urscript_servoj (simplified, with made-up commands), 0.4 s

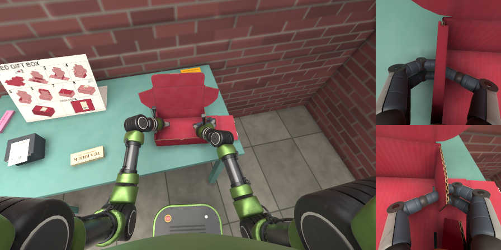R joints -12 -8 99 33 -47 61, 581 -112 21, 81 -12 -58, 2 -97 23, 0, tips 0 -6 126, 12 9 131, -12 6 129. L joints -4 0 98 33 -70 79, 578 147 13, 52 12 -84, 3 -99 -12, 3, tips 0 15 125, 12 -6 129, -12 -5 128. Torso joints 647. Base. Camera 92 -2 817, 51 -2 -86, -4 -100 0
right: servoj([-0.2013, -0.1310, 1.7311, 0.5825, -0.8237, 1.0657])
right: rq_move(255)
right: set_thumb([0.000, -0.006, 0.126])
right: set_index([0.012, 0.009, 0.131])
right: set_middle([-0.012, 0.006, 0.129])
left: servoj([-0.0771, 0.0028, 1.7185, 0.5810, -1.2200, 1.3795])
left: rq_move(248)
left: set_thumb([0.000, 0.015, 0.125])
left: set_index([0.012, -0.006, 0.129])
left: set_middle([-0.012, -0.005, 0.128])
set_torso([0.647])
set_base([0.000, 0.000, 0.0000])

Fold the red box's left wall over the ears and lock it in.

right: servoj([-0.2026, -0.1332, 1.7378, 0.5796, -0.8242, 1.0684])
right: set_thumb([0.000, 0.008, 0.115])
right: set_index([0.012, -0.006, 0.121])
right: set_middle([-0.012, -0.006, 0.122])
left: servoj([-0.0761, 0.0017, 1.7270, 0.5812, -1.2259, 1.3819])
left: rq_move(254)
left: set_thumb([0.000, 0.001, 0.117])
left: set_index([0.012, 0.008, 0.121])
left: set_middle([-0.012, 0.009, 0.121])
set_torso([0.645])
set_base([0.000, 0.000, -0.0005])
